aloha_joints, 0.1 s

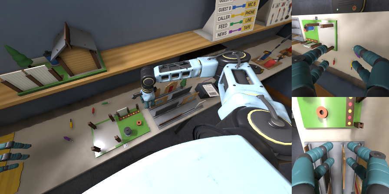R joints 84 54 -100 119 79 -77 66, 403 -179 898, 1 1 -100, 100 0 1, 26, tips 19 -22 131, 19 21 131, -19 21 131, -19 -21 131. L joints 102 102 -103 114 117 -84 -80, 345 365 1002, 0 -50 -87, 0 87 -50, 49, tips 19 33 131, 19 -33 131, -19 -33 131, -19 33 131. Torso joints 722. Base. Head -26 54. Camera 118 -31 1412, 52 -26 -81, -44 -90 0
[1.775, 1.789, -1.797, 1.991, 2.035, -1.462, -1.396, 0.44, 0.019, 0.033, 0.131, 0.019, -0.033, 0.131, -0.019, -0.033, 0.131, -0.019, 0.033, 0.131, 1.461, 0.945, -1.747, 2.069, 1.380, -1.353, 1.152, 0.24, 0.019, -0.022, 0.131, 0.019, 0.021, 0.131, -0.019, 0.021, 0.131, -0.019, -0.021, 0.131, 0.722, 0.000, 0.000, 0.000, -0.456, 0.949]

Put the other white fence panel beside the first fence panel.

[1.775, 1.788, -1.797, 1.992, 2.034, -1.462, -1.395, 0.45, 0.018, 0.033, 0.131, 0.019, -0.033, 0.131, -0.019, -0.033, 0.131, -0.019, 0.033, 0.131, 1.462, 1.182, -1.753, 2.170, 1.377, -1.355, 1.016, 0.24, 0.019, -0.021, 0.131, 0.019, 0.021, 0.131, -0.019, 0.021, 0.131, -0.019, -0.021, 0.131, 0.722, 0.000, 0.000, 0.000, -0.455, 0.948]
